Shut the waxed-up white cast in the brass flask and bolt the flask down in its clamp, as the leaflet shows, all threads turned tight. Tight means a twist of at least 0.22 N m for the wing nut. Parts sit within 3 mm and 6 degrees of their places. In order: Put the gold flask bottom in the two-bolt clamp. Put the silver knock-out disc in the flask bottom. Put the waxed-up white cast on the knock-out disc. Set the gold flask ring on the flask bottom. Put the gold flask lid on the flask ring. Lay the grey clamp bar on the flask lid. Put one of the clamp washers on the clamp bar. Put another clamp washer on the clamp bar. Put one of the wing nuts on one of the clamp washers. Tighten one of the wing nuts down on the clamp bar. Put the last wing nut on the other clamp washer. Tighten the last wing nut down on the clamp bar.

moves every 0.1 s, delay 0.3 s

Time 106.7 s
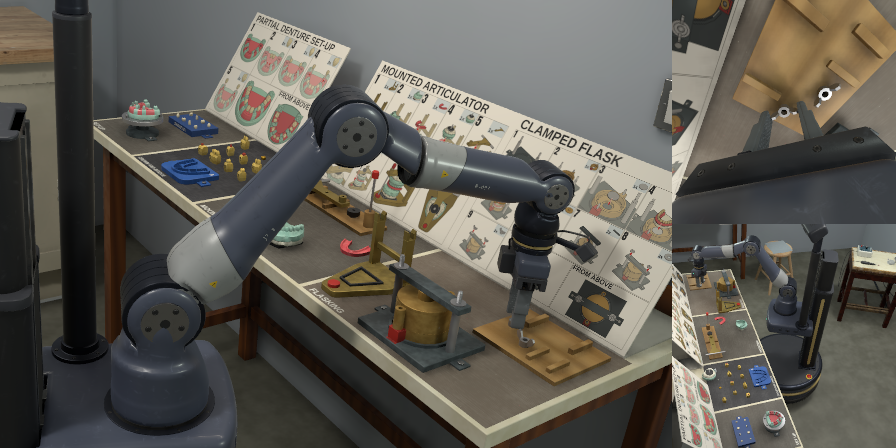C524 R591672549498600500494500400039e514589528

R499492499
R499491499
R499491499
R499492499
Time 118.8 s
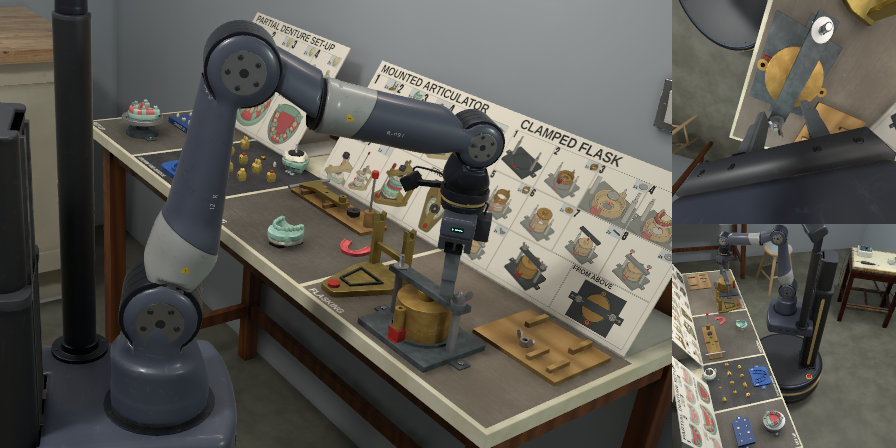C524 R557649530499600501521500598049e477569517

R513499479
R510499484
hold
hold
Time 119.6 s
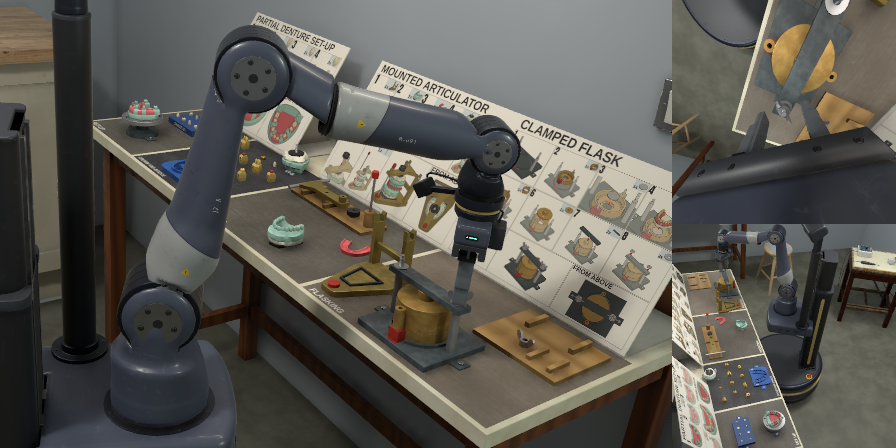C524 R561649524498600501522500598049e481570516

R500505499
hold
hold
R499500500499501500468
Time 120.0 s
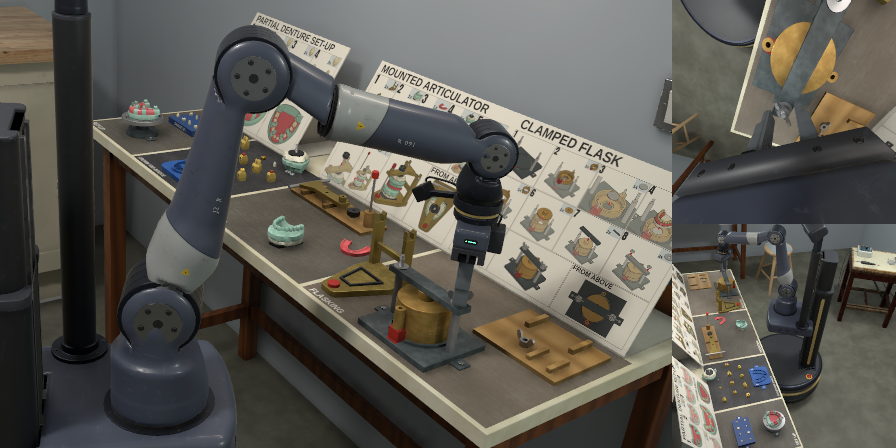C524 R562651524499600501522500598032e481570516

hold
R500500500500500500500
hold
hold
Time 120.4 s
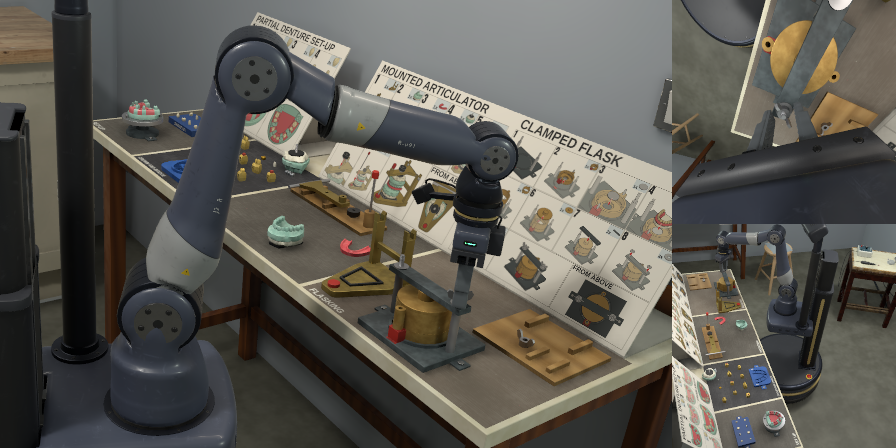C524 R561652524499600500523500597021e481570516

hold
R500499500500503499500
R500499500500522499500
R500499500500543500500
R500499500500552500500
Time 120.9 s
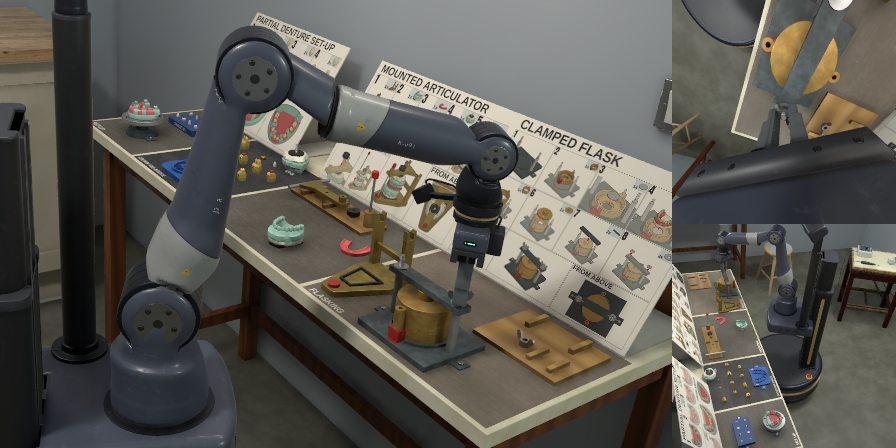C524 R561652524499600500523500597016e481570516

R500499500500553500500
R500499500500553499500
R500499501500553499500
R500499501500554499500
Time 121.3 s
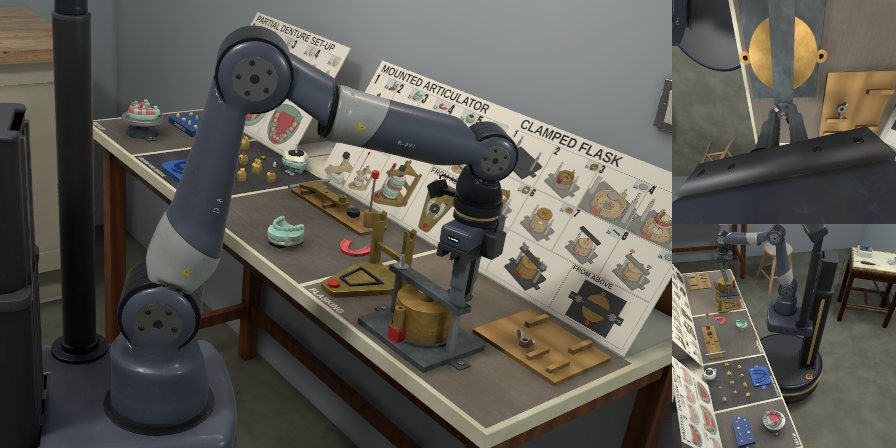C524 R561652524499600500569501573015e481570516

R500499501501554500500
R501499501501553499500
R501499501500553499500
R501499501500554499500
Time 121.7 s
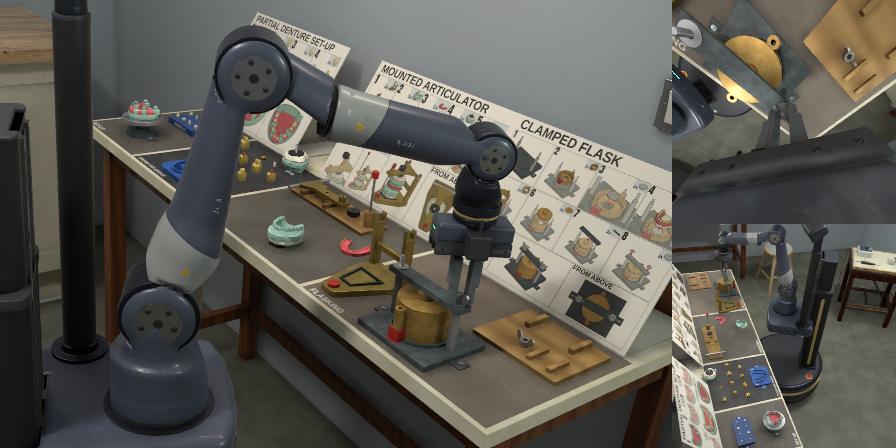C524 R561652524499600499600501501015e481570516

R501499500500554499500
R501499500501554499500
R501499500501551499500
R501499500500533500500
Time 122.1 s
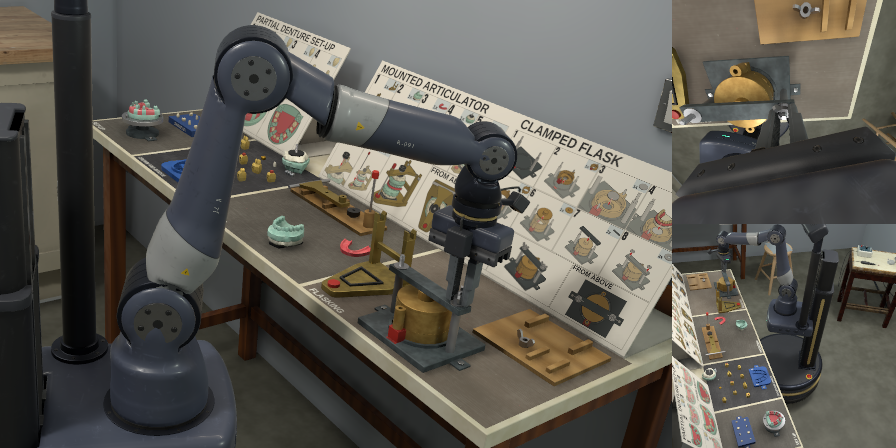C524 R561652524499600500570501428015e481570516

R501499500500513500500
hold
hold
R501499500500502499516
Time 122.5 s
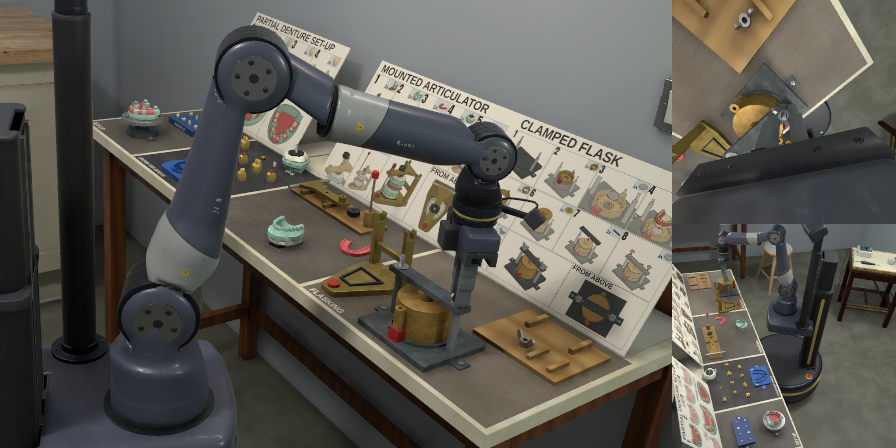C524 R561652524499600500511500401016e481570516

hold
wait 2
R500499500500502500500
hold
hold
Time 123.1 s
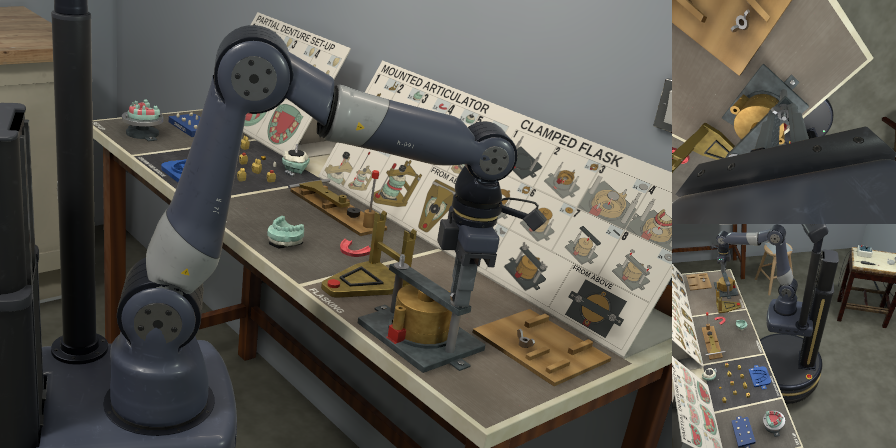C524 R561652524499600500510500401016e481570516

hold
R500496499
R500490499
R505483501500497500500
R515479504500493500500
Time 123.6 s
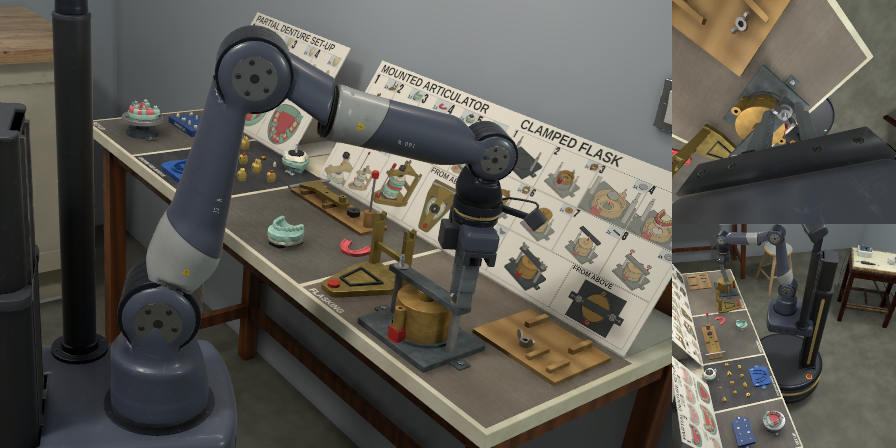C524 R562651524499600500509500400032e481570516

R526489508500490500518
R535508510500489500500
R541522512500488500500
R541527512500488500500
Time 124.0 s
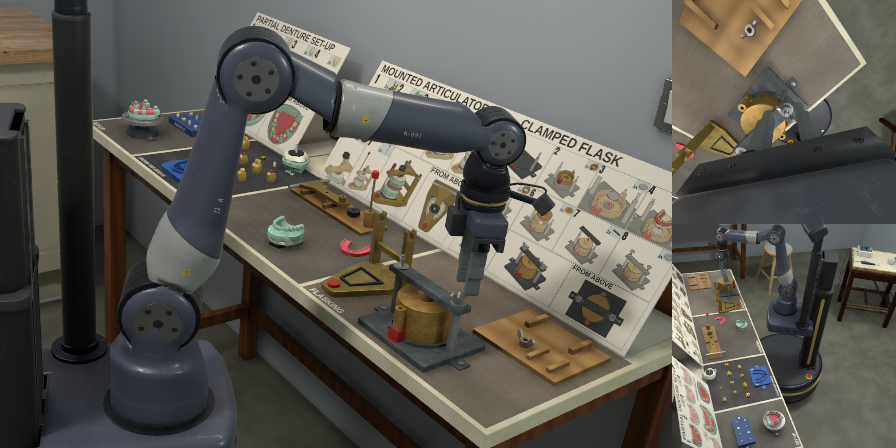C524 R565645525499600500514500401032e483570516

R538528511500488500500
R534529509501488499500
R526525507501490499500
R515519504500493499500
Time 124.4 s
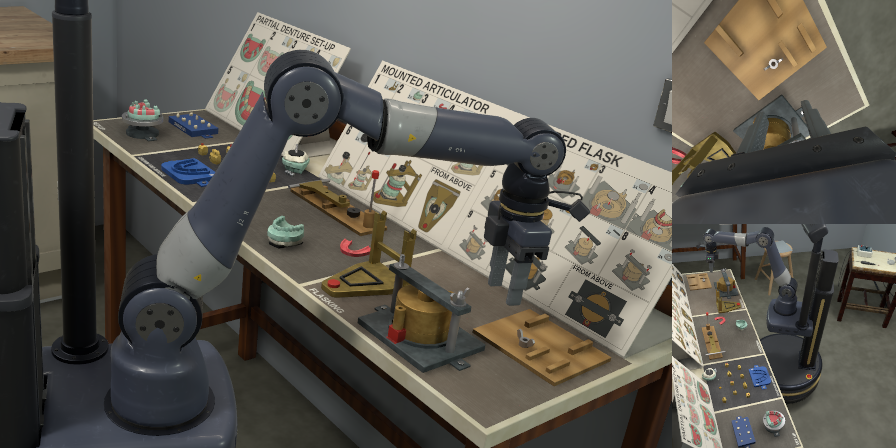C524 R581652531498600500531500405050e500578519

R506511502500496499500
R501504500
hold
hold
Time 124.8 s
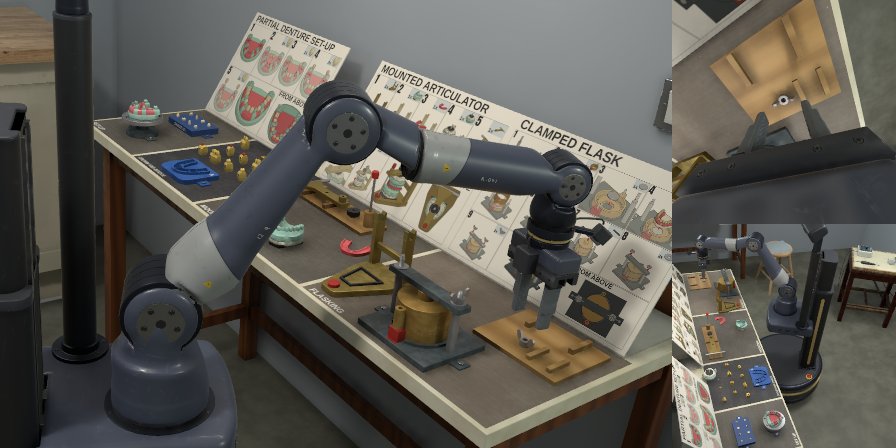C524 R593663535499600500544501410050e512586522

hold
hold
R498499500
hold
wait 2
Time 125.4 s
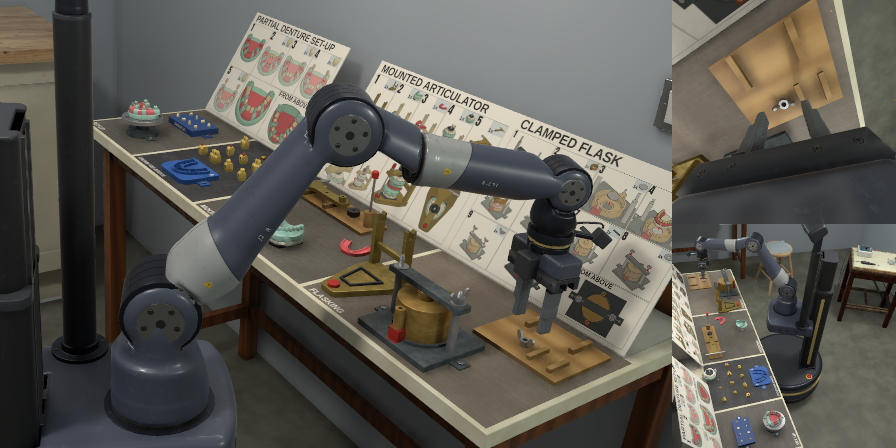C524 R593664535499600500545501411050e512587522

R499502499
R498504499
R498506499500500501500
R499506499
R500507499
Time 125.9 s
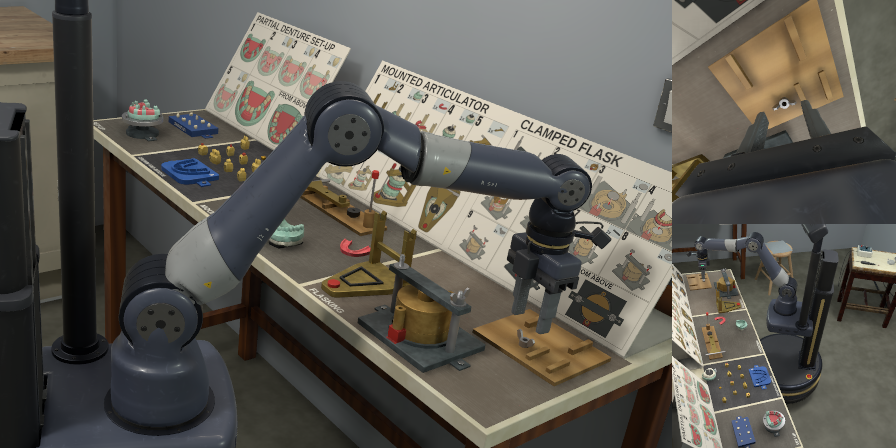C524 R593665535499600500545501411050e512587522

R499507499
R499507500
R499506500
R499506500
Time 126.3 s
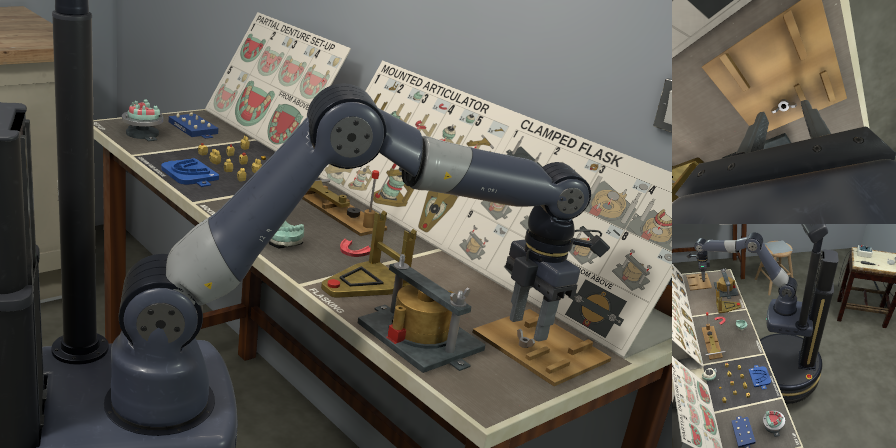C524 R593668535498600500545501411050e513587522

R499505499
R499503499
hold
hold
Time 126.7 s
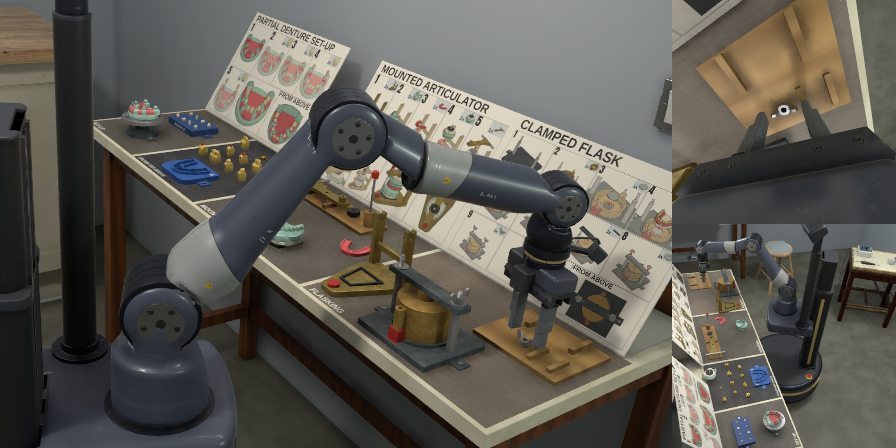C524 R592671535498600500545501411050e513588522

R500499500500500500460
R500499500500500500460
R499499500500500500460
R499499499500500500460
hold
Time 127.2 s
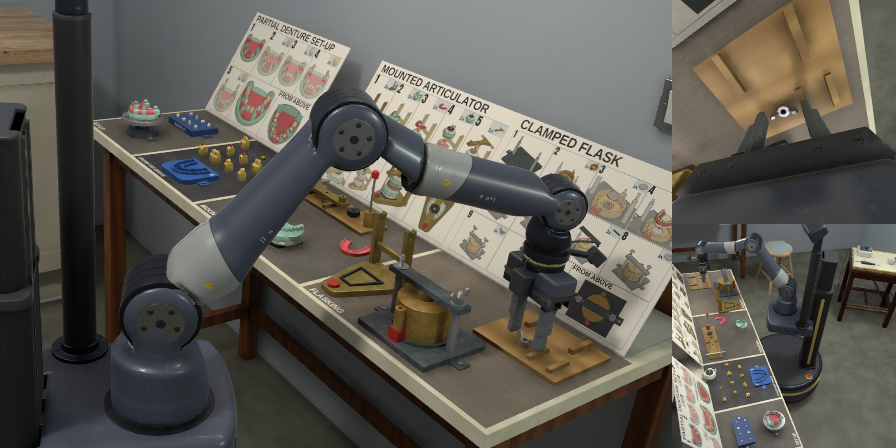C524 R593672535498600500545501411045e514588522

R499497499
R499494500
R499492500
R499492500
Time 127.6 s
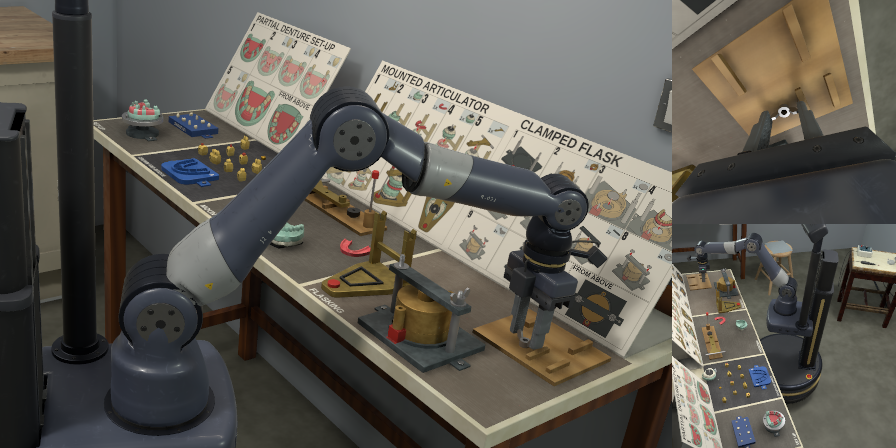C524 R593672534498600500545501411039e514588522

R499492499
R499492499
R499491499
R499491500
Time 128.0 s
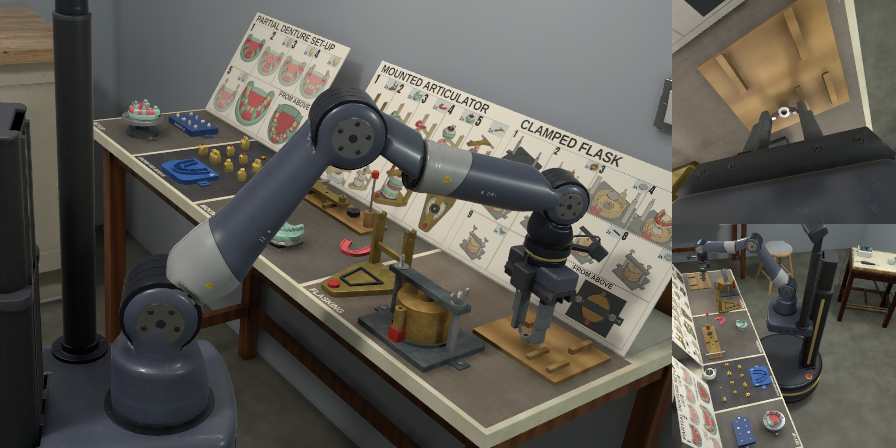C524 R593669535498600500545501411039e513588522

R499492500
R499493500
hold
hold
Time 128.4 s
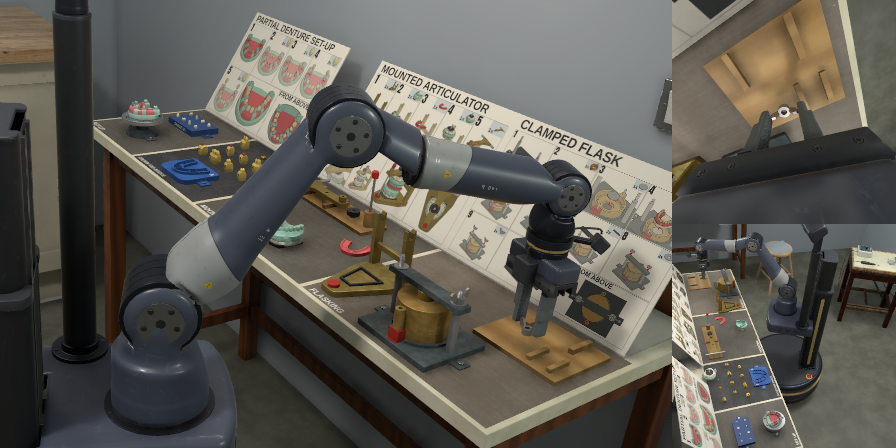C524 R592666534498600500545501411039e512587522

hold
hold
R497493500500506499500
R492486502500511499500
R481479506500513500500
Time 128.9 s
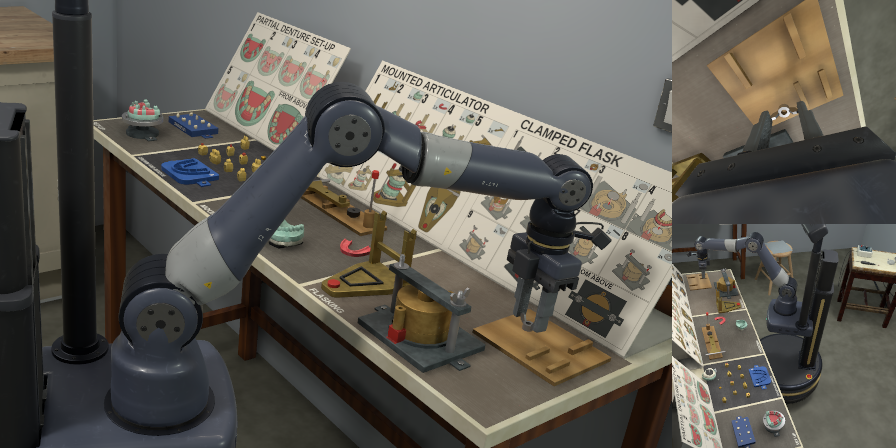C524 R592664535498600500545501411039e512587522

R469477511500514500500
R460476514500514500500
R456478515500514500500
R455480516500514500500
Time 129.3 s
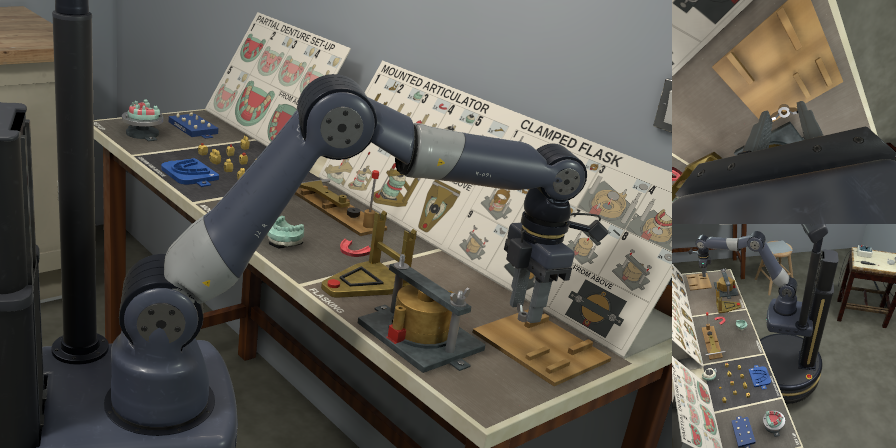C524 R589659536499600500533500406039e508583522

R454480517500514501500
R453481516501515501500
R453482516501515500500
R456486516500514500500
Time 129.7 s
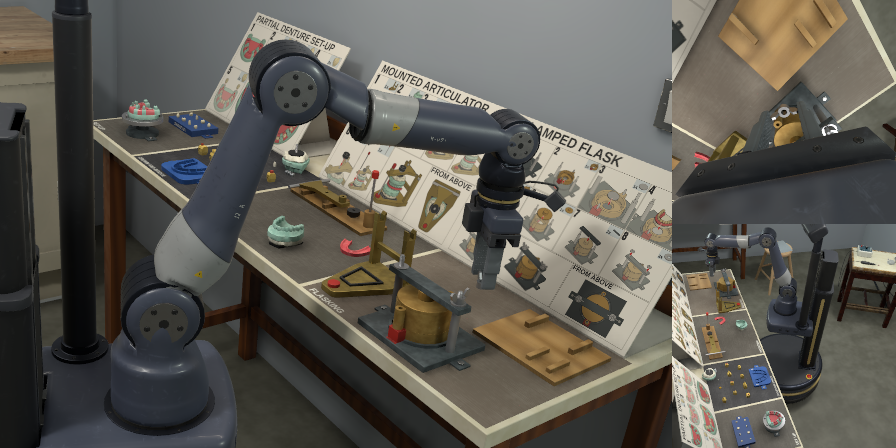C524 R570650542500600500512500401039e490573522

R461491514500513501500
R473499509500509501500
R484505505501505501500
hold
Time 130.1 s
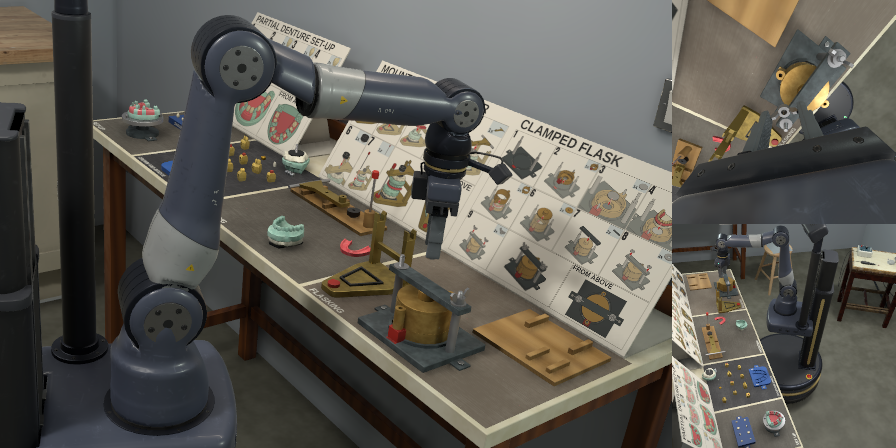C524 R550643548500600500490500401039e472568520

R498501501500501500500
R500500500
hold
hold
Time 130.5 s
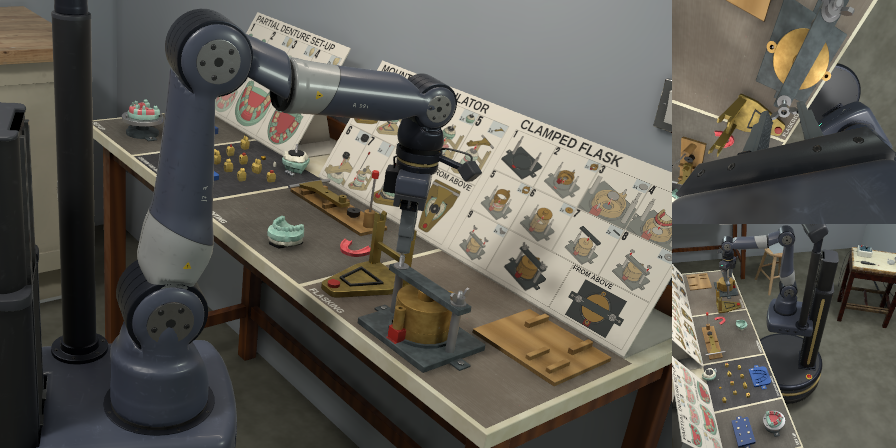C524 R542643550499600500481500402039e466567518

hold
hold
R501500500
hold
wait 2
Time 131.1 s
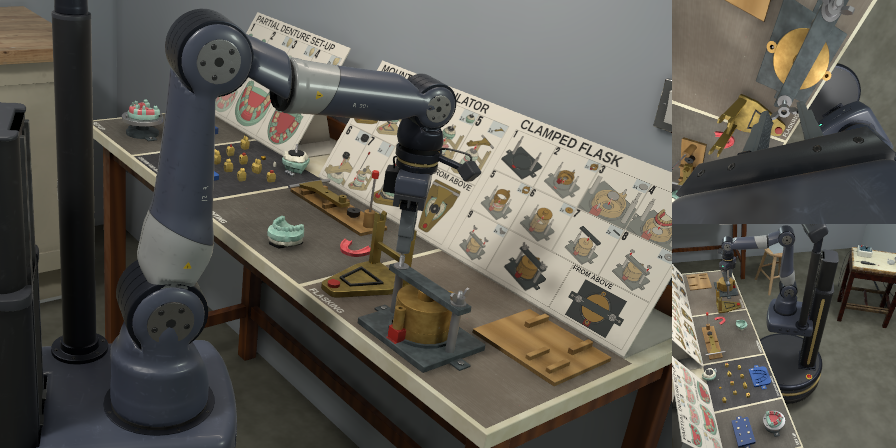C524 R542643550499600500480500402039e466567518

R499500498
R498501498
R498503498
R499505499
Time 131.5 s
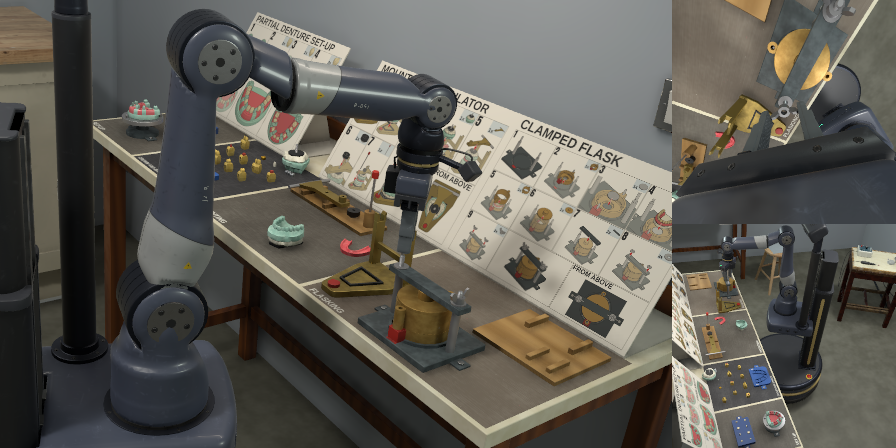C524 R542644551499600500480500402039e467567518

R500506499
R500507500
R500507500
R500506499
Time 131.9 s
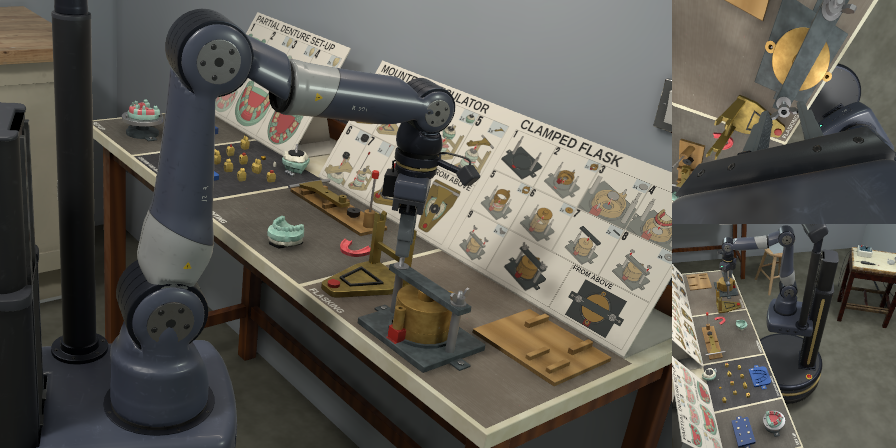C524 R542646550499600500480500402039e467567518

R500504499
hold
hold
R500500499500522500500
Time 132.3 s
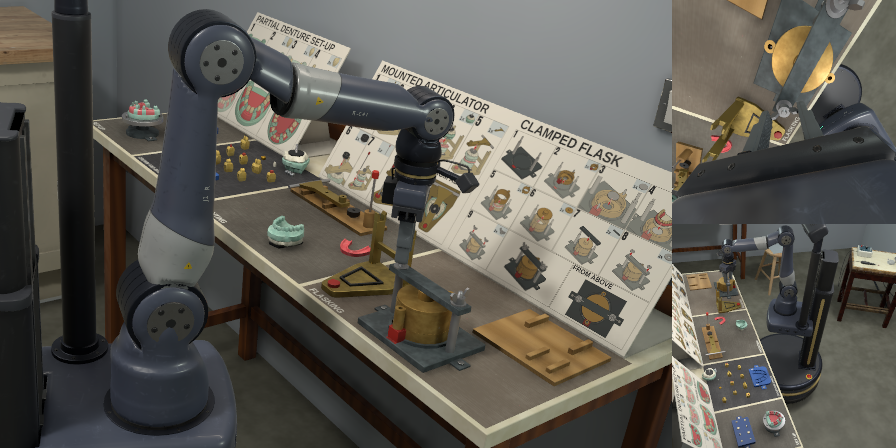C524 R542648550499600500480500402039e467567519

R500500499500541500500
R500500499500531500500
hold
hold
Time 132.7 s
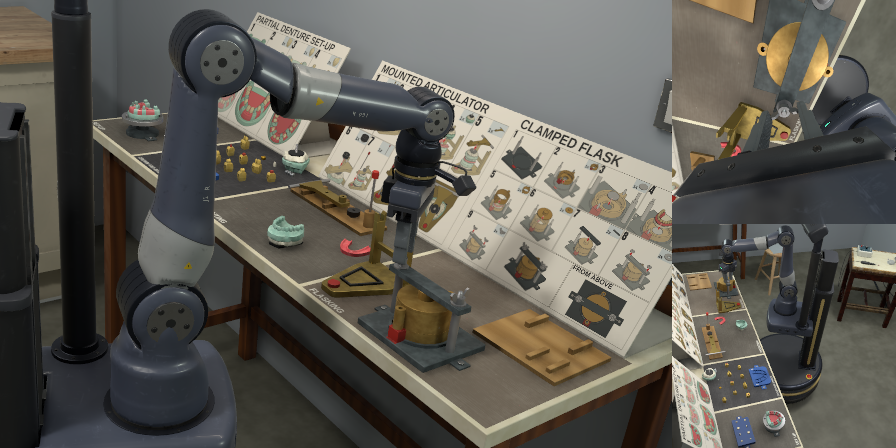C524 R542648550499600500452499412039e467567519

hold
R500500499500500500510
hold
hold
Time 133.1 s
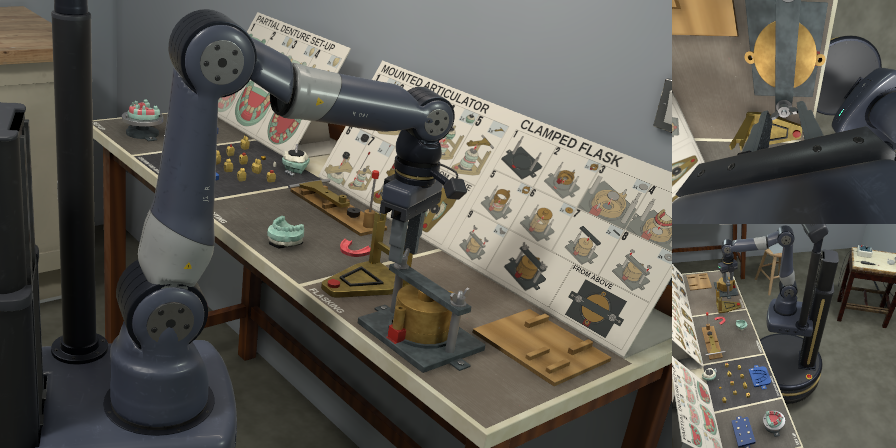C524 R542648550499600500443499418039e467567519

hold
R496499502
R489499507
R486499505
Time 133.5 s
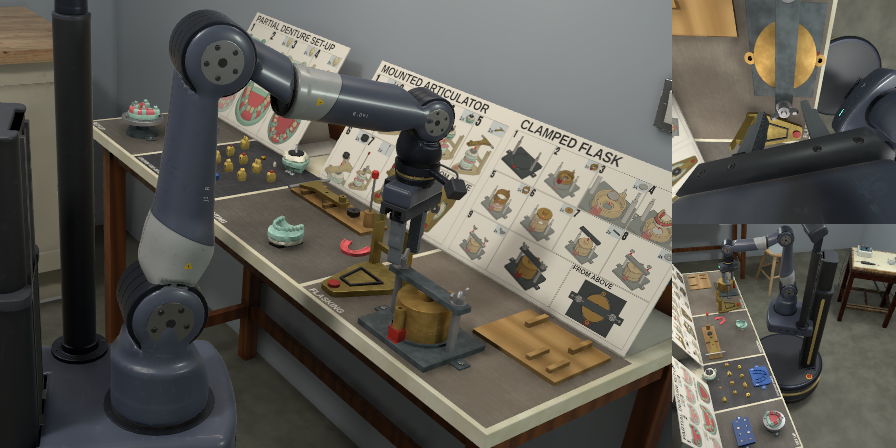C524 R542648550499600500443499418049e468567519

R487499495
R497499489500496500500
R512500488500489500500
R521500486500484500500
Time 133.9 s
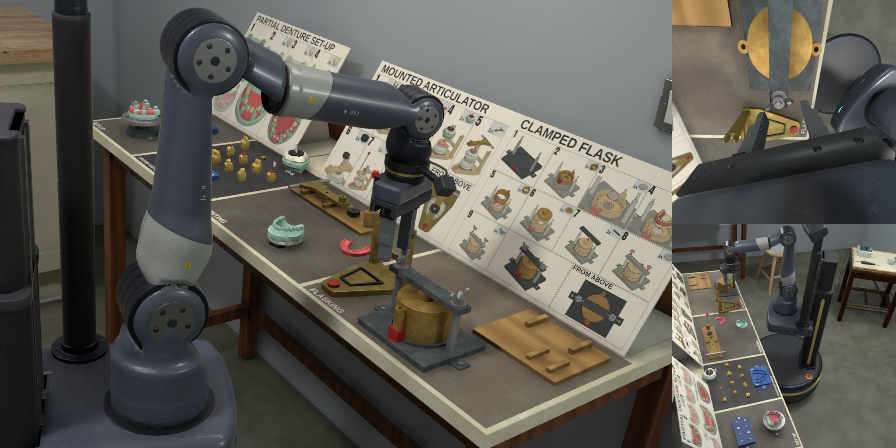C524 R537648551499600500443499418049e465566518

R521500482500483500500
R513500479500483500500
R503500480500483500500
R493499484500483499500
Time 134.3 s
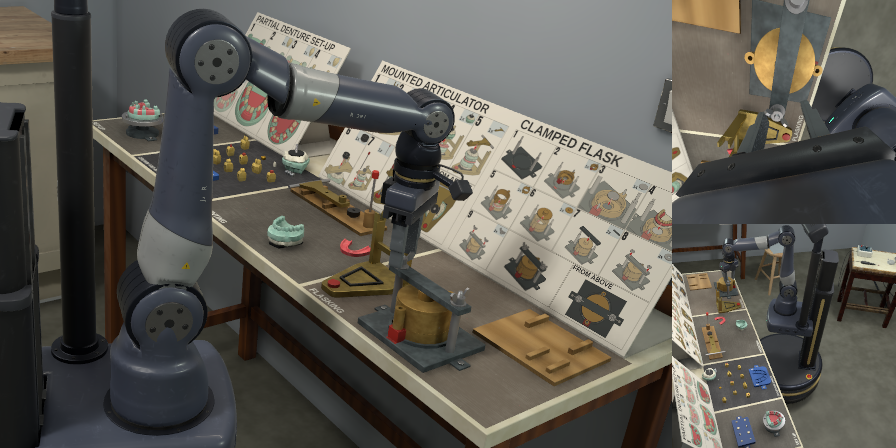C524 R543648546499600500458500409049e466566518

R485500489500483499500
R481500496500483500500
R481500504499483500500
R486499511499482500500
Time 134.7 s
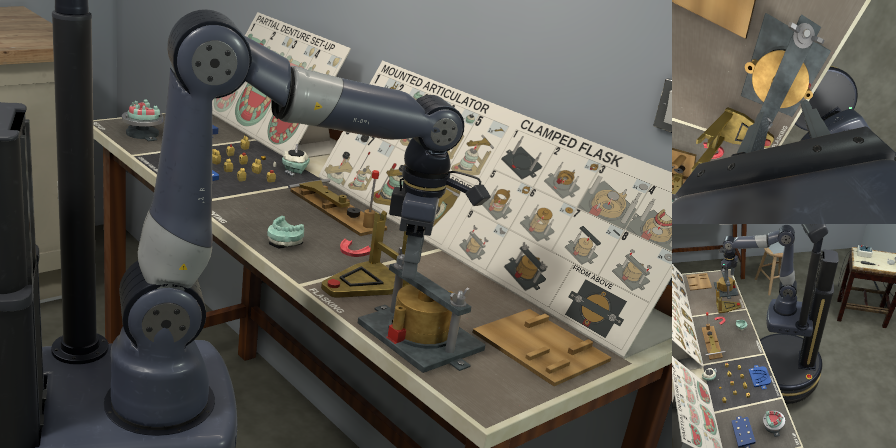C524 R543648539499600501483501401049e467566517

R495499517500482501500
R505500518501483501500
R515500518501483500500
R522500513500483500500
